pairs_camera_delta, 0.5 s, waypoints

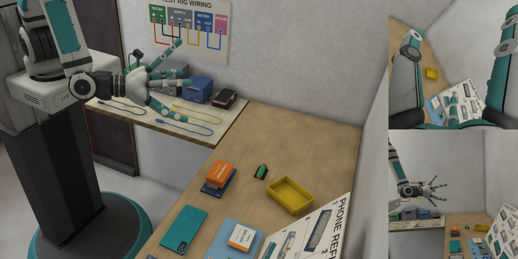R -33 -113 870, 99 0 16, 13 59 -80, 158, tips 0 -90 147, 113 -37 129, 53 73 147, -53 73 147, -113 -37 129. Base. Camera 781, 0 -81 -59

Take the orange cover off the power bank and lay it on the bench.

position x=+0 y=+1 z=-1 rotation rx=+0.1 ry=+0.0 rz=+0.0 thumb thumb_x=+0 thumb_y=+0 thumb_z=+0 index index_x=+0 index_y=+0 index_z=+0 little little_x=+0 little_y=+0 little_z=+0 | base forward=+102 left=-41 turn_left=-0.1
